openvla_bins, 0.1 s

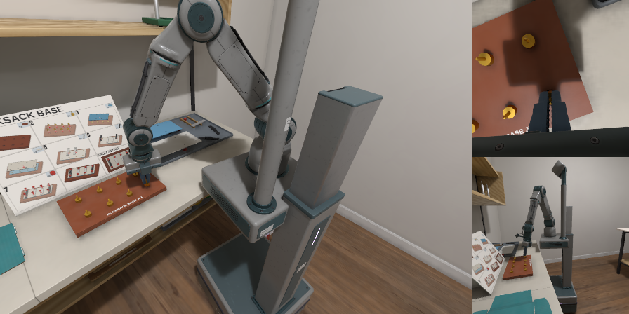R -329 81 789, -19 70 69, 85 -23 47, 3. Base. Camera 593, 8 -82 -56

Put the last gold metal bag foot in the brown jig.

128 130 129 128 128 128 0 128 128 128
